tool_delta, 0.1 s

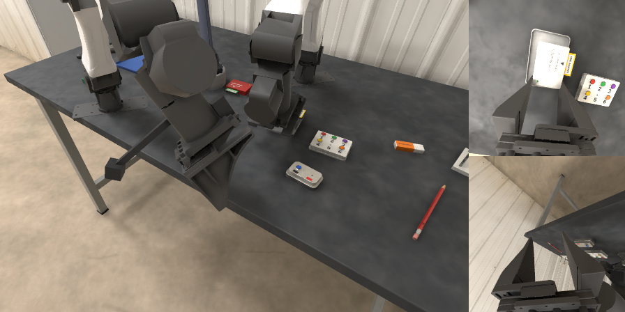R -28 325 262, 55 80 -24, -24 42 87, 55. L 125 397 569, 16 95 27, 88 -1 -47, 49. Camera 442, 0 68 73, 100 0 0

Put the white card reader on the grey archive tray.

R500500500 L503498508501501500490
